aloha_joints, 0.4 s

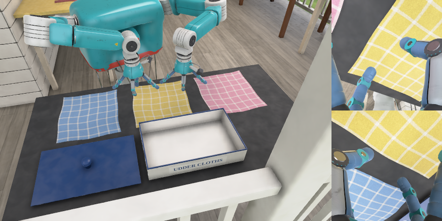R joints 112 49 -96 111 108 -72 113, 413 -115 90, 1 -1 -100, 83 -56 1, 47, tips 0 -31 123, 92 0 112, 0 30 123, -92 0 112. L joints 98 36 -78 86 -81 87 35, 492 75 85, 0 0 -100, 82 -57 0, 48, tips 0 31 123, 95 0 110, 0 -31 123, -95 0 110. Torso joints 329. Base. Camera 1173 -417 719, -63 37 -69, 53 85 -3
[1.705, 0.635, -1.361, 1.501, -1.420, 1.524, 0.605, 0.38, 0.000, 0.031, 0.123, 0.095, 0.000, 0.110, 0.000, -0.031, 0.123, -0.095, 0.000, 0.110, 1.951, 0.858, -1.669, 1.938, 1.876, -1.249, 1.977, 0.38, 0.000, -0.031, 0.123, 0.092, 0.000, 0.112, 0.000, 0.030, 0.123, -0.092, 0.000, 0.112, 0.329, 0.000, 0.000, 0.000]

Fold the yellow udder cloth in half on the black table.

[1.625, 0.616, -1.410, 1.524, -1.505, 1.439, 0.626, 0.38, 0.000, 0.031, 0.124, 0.097, 0.000, 0.108, 0.000, -0.030, 0.123, -0.097, 0.000, 0.108, 1.860, 0.815, -1.721, 1.943, 1.758, -1.171, 2.020, 0.38, 0.000, -0.030, 0.124, 0.096, 0.000, 0.109, 0.000, 0.031, 0.123, -0.096, 0.000, 0.109, 0.329, 0.000, 0.000, 0.000]
